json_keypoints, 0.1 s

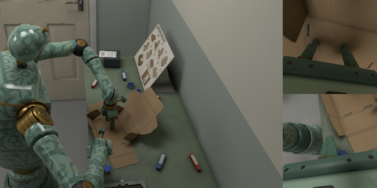R 317 -179 67, 11 57 -81, 98 -18 1, 0. L 458 44 15, 0 0 -100, -3 -100 0, 64. Base. Camera 4 -1158 1245, 36 70 -62, 91 -41 8
{"right": {"points": [304.2, -248.0, 164.3, 307.3, -177.6, 66.7, 327.0, -181.1, 66.8]}, "left": {"points": [457.3, 44.0, 134.7, 456.5, 2.0, 14.7, 459.1, 85.9, 14.7]}, "base": [0.0, 0.0, 0.000]}

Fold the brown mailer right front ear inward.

{"right": {"points": [304.5, -226.6, 135.0, 307.4, -156.2, 37.4, 327.0, -159.8, 37.5]}, "left": {"points": [458.1, 44.3, 122.5, 456.8, 1.9, 2.6, 459.4, 85.8, 2.3]}}
